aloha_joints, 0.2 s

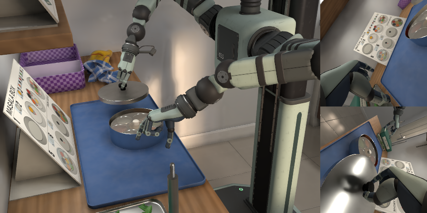R joints 148 52 20 130 18 0 -99, 447 -199 124, 31 -13 -94, 36 93 -1, 15, tips 13 20 104, 12 58 105, 5 38 53, -8 36 47. L joints 150 71 24 137 29 30 -67, 468 250 142, 34 3 -94, -88 35 -31, 47, tips 13 2 104, 13 -80 105, 6 -37 62, -8 -34 56. Torso joints 641. Base. Camera 690 1056 655, -26 -86 -44, -95 31 -4
[2.616, 1.234, 0.421, 2.389, 0.504, 0.530, -1.170, 0.59, 0.013, 0.002, 0.104, 0.013, -0.080, 0.105, 0.006, -0.037, 0.062, -0.008, -0.034, 0.056, 2.590, 0.902, 0.356, 2.264, 0.308, 0.004, -1.735, 0.18, 0.013, 0.020, 0.104, 0.012, 0.058, 0.105, 0.005, 0.038, 0.053, -0.008, 0.036, 0.047, 0.641, 0.000, 0.000, 0.000]

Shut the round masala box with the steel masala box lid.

[2.616, 1.235, 0.421, 2.388, 0.504, 0.529, -1.171, 0.59, 0.013, 0.001, 0.105, 0.013, -0.080, 0.105, 0.006, -0.037, 0.063, -0.008, -0.034, 0.055, 2.479, 0.726, 0.484, 2.256, 0.270, 0.093, -1.573, 0.01, 0.015, 0.040, 0.098, 0.015, 0.040, 0.099, 0.005, 0.038, 0.053, -0.008, 0.036, 0.046, 0.641, 0.000, 0.000, 0.000]
